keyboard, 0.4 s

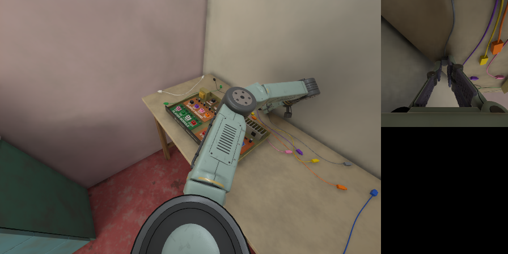R 442 521 601, -9 86 51, -99 -1 -15, 12. Base. Camera 547, 0 75 67, 100 0 0

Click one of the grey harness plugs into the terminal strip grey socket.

> a2 r49 s1 q1 x12
